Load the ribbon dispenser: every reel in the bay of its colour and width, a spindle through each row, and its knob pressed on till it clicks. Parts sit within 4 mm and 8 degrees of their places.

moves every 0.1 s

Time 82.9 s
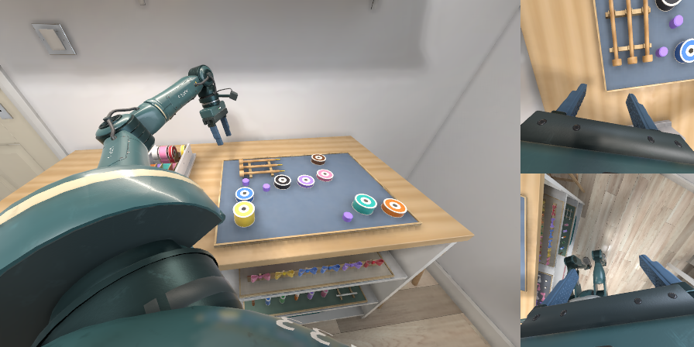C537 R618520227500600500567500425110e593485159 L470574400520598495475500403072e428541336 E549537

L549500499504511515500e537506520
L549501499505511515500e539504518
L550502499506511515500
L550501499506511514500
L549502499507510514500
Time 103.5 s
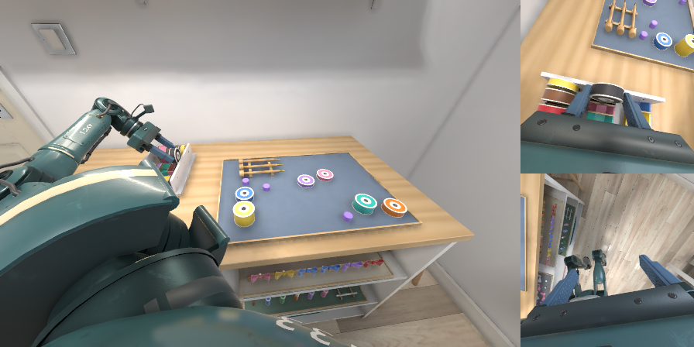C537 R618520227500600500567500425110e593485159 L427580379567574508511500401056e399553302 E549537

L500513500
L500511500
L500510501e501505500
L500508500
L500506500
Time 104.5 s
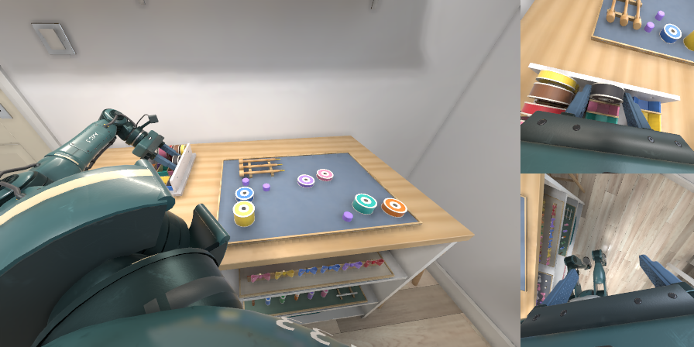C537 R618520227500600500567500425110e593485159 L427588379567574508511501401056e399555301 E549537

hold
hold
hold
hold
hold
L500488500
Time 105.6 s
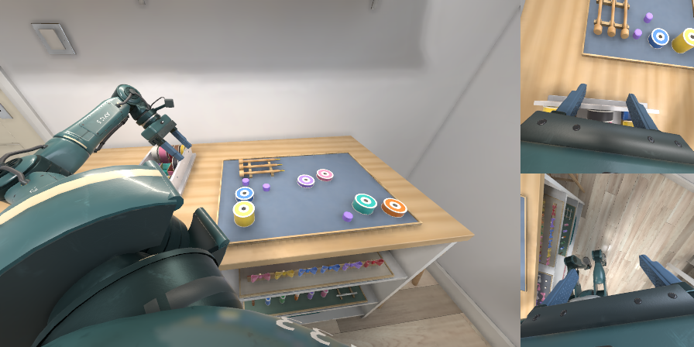C537 R618520227500600500567500425110e593485159 L439576379554584499497501400072e401549306 E549537

L544493498500512514500
L544495498501513514500
L544496497502513514500
L545497498503512514500
L545498498504512514500
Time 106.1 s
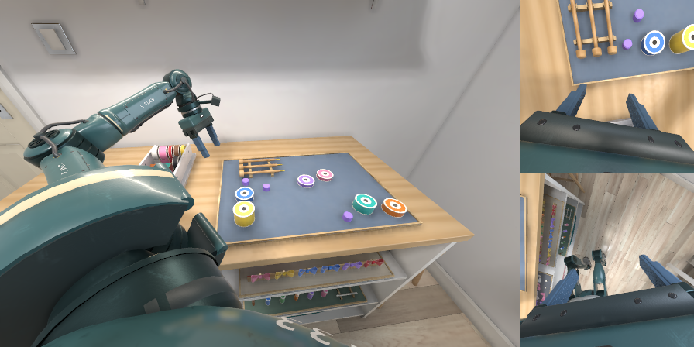C537 R618520227500600500567500425110e593485159 L463574378529596493474500403072e409542319 E549537

L544499498504512514500
L544499498505512513500
L544500497505512513500
L545500497506512513500
L545501498507512512500
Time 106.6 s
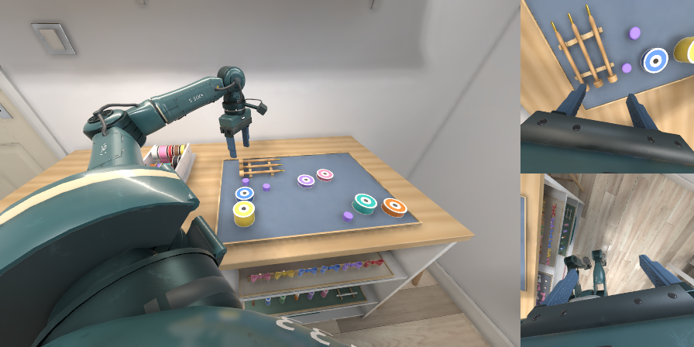C537 R618520227500600500567500425110e593485159 L488573377502600499453500412072e425538334 E549537

L544501498507512512500e540489522
L543501498508512512500e541489520
L544501498509512511500
L544503498509512511500
L545503498509512511500
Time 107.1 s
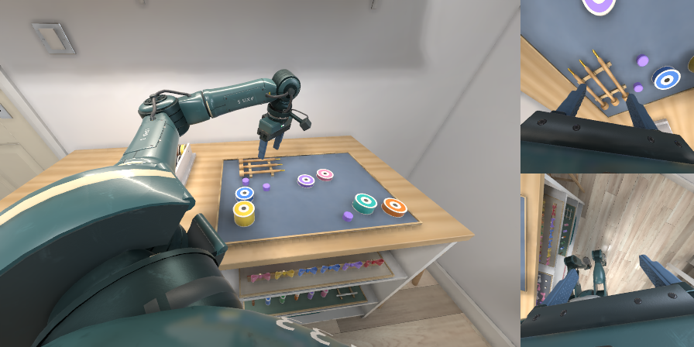C537 R618520227500600500567500425110e593485159 L512574376482597516434500425072e448533345 E549537

L544503497510512510500
L544504497510513510500
L543504498511512509500
L544505498511512508500e546488498
L544505498512512508500e546488495
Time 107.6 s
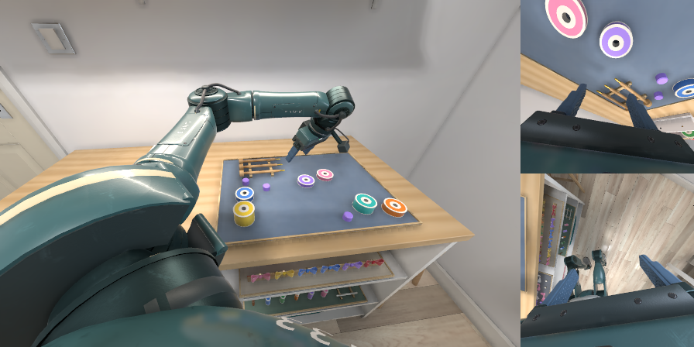C537 R618520227500600500567500425110e593485159 L536576375471587540419500442072e474529348 E549537

L544505498513512508500e545492492
L543508498512512507500e543500491
L542509498512512506500e541503489
L539510498512512505500
L531512498510510504500
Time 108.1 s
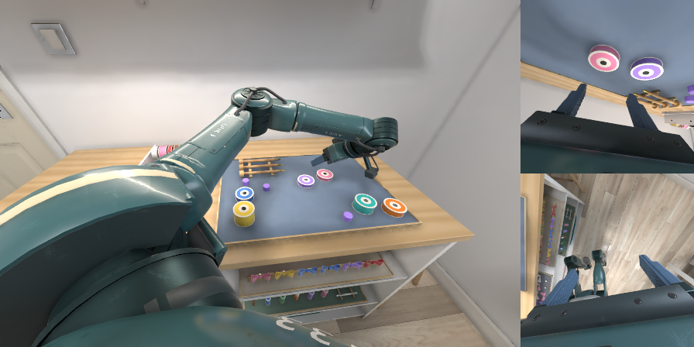C537 R618520227500600500567500425110e593485159 L558581374472571565408500461072e498529342 E549537

L520511499508507503500
L509507500
L503503500
hold
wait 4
L499500500
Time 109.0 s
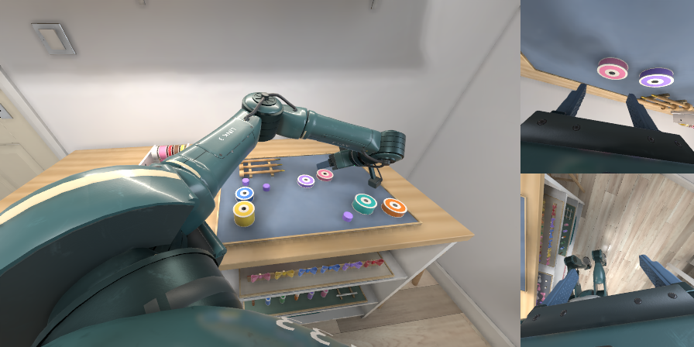C537 R618520227500600500567500425110e593485159 L562583374474567569406500465072e503531340 E549537

hold
hold
hold
L498507500501501500500
L497514500
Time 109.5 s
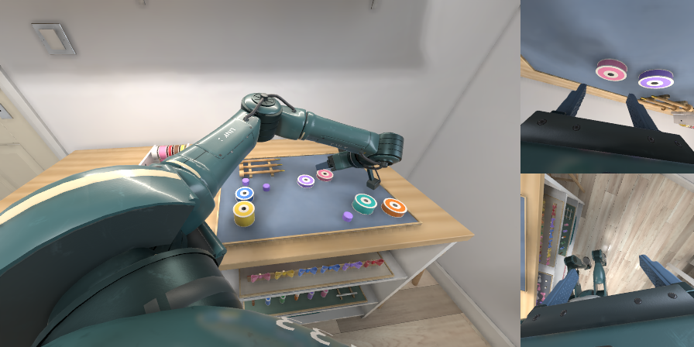C537 R618520227500600500567500425110e593485159 L561585374474567570406500466072e502531341 E549537

L498519501
L500520501
L500517500
L500513499
L500508500
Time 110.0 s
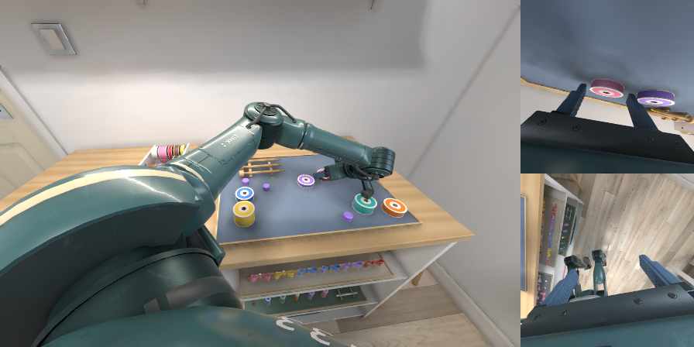C537 R618520227500600500567500425110e593485159 L561594374474567570406500466072e503536341 E549537

L500505500
hold
hold
L500500500500500500460
L500500500500500500460
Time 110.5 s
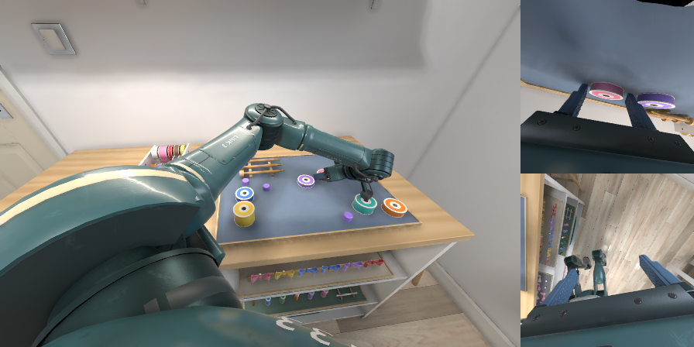C537 R618520227500600500567500425110e593485159 L561595374475567570406500466064e503536341 E549537

L500500500500500500460
L500500500500500500460
L500500500500500500490
L500500500500500500490
L500500500500500500490
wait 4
L497489500498499500500
L492479500496497499500
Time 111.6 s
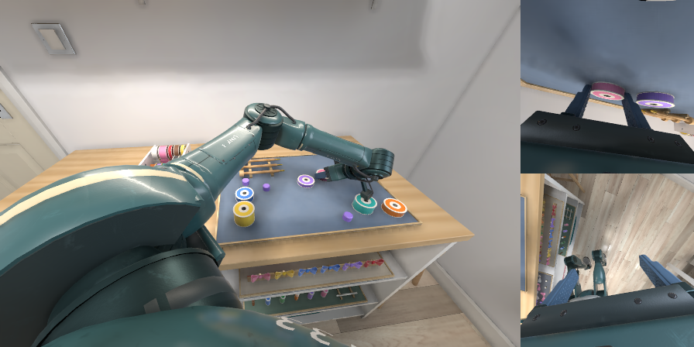C537 R618520227500600500567500425110e593485159 L560593374474567569406500465056e503535341 E549537

L481473501493494497500
L470473502490490496500
L463475503488488494500
L460479502487488493500
L457483502487488493500
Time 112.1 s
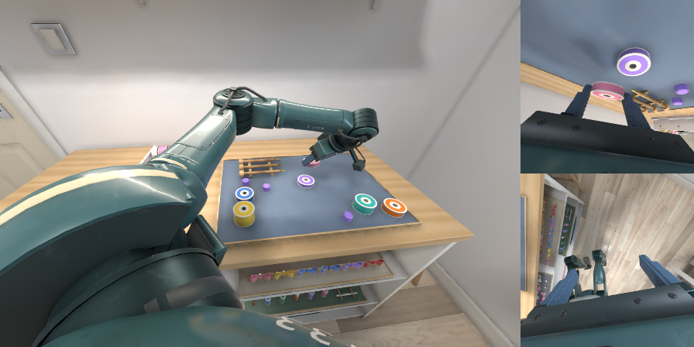C537 R618520227500600500567500425110e593485159 L544580375471581551414501450056e485529346 E549537

L455485502488488493500
L454488502488487492500
L455489502488487491500
L455490502489488491500
L454491502490488491500
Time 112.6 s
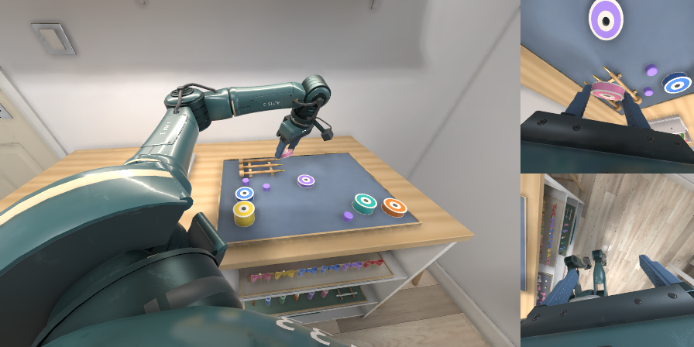C537 R618520227500600500567500425110e593485159 L520573376477594525427501431056e460530347 E549537

L454492503490488490500
L454493503490488490500
L454494502491488489500
L454495502492488489500
L454496502492488488500
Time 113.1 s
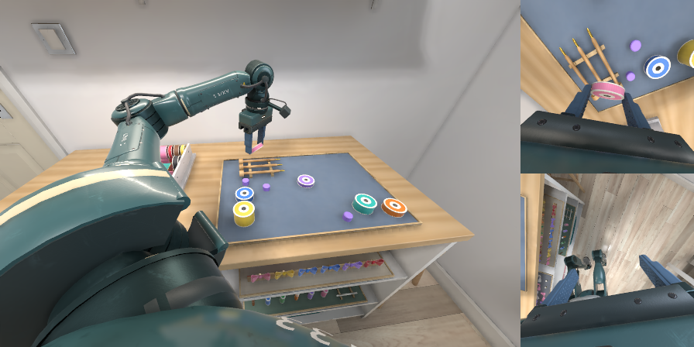C537 R618520227500600500567500425110e593485159 L497570376492599507443501418056e434534340 E549537

L454496502492488488500
L454496502493488488500
L453497502494488488500
L454498502494488487500
L454498502495488487500e475515474
